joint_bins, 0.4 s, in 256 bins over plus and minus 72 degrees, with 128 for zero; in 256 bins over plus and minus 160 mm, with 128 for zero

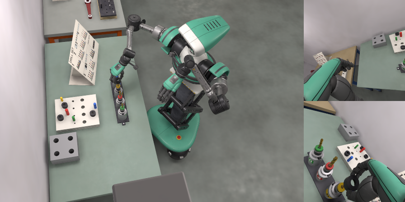R joints 77 77 -66 128 -118 76 -125, 455 -266 211, 0 -1 -100, 100 -7 0, 35, tips 15 21 125, 24 71 126, 7 70 125, -10 42 56, -22 42 51. L joints 119 37 -57 92 81 -115 50, 437 153 539, 0 0 -100, -100 0 0, 96, tips 15 12 123, 21 -106 124, 4 -106 125, -13 -107 122, -28 -104 102. Torso joints 313. Base. Camera 1145 668 1834, -40 -34 -85, -74 67 8

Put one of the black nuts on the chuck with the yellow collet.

124 129 125 129 123 123 130 53 128 128 128 128 128 128 128 128 128 128 128 128 128 128 128 128 128 128 128 128 128 128 255 128 128 128 128 128 128 128 128 128 128 128 128 128 128 128 128 128 128 128
